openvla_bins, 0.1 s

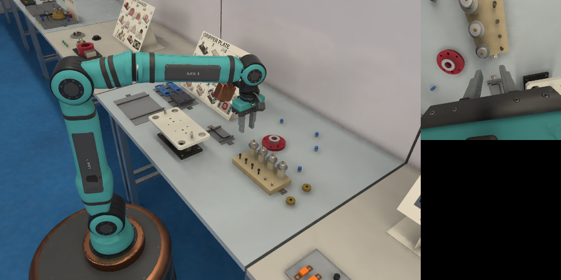R 132 -48 1251, 0 80 60, -82 34 -46, 36. Base. Camera 1700, -1 -80 -59

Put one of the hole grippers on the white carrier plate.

131 131 128 128 128 128 83 128 128 128
